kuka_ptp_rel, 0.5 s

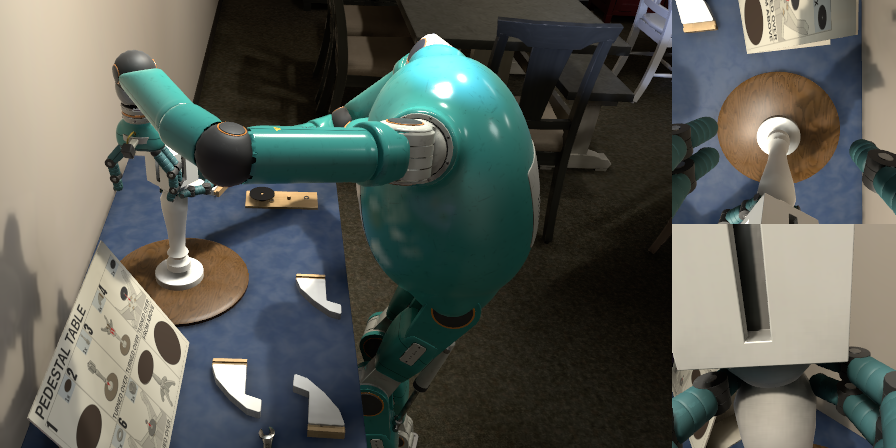R joints 49 26 -45 89 116 -14 19, 538 113 251, 41 91 1, 91 -40 -3, 43, tips 0 -35 145, 12 26 146, -12 24 146. L joints 100 69 -72 90 -80 94 50, 524 262 342, 1 1 -100, 100 9 1, 90, tips 0 54 145, 12 -53 147, -12 -53 147. Torso joints 460. Base. Camera -32 1303 1059, 14 -81 -56, -97 -22 7

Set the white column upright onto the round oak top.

R: PTP_REL {A1 -0.58, A2 -0.89, A3 0.73, A4 -1.03, A5 -0.06, A6 -0.98, A7 -1.26}
R: GRIP(27.9)
L: PTP_REL {A1 0.08, A2 -0.06, A3 0.02, A4 -0.24, A5 0.00, A6 0.06, A7 -0.16}
